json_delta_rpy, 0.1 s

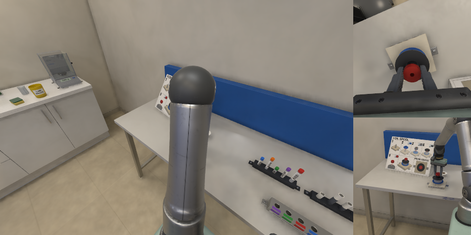R 287 -382 94, 0 0 -100, 97 -25 0, 34. Base. Camera -11 85 667, 51 -60 -61, -76 -65 0

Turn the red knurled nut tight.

{"arm": {"position": {"x": 0.3, "y": -0.1, "z": 0.0}, "rotation": {"roll": 0.0, "pitch": 0.0, "yaw": -11.2}, "grip": 0.00}}
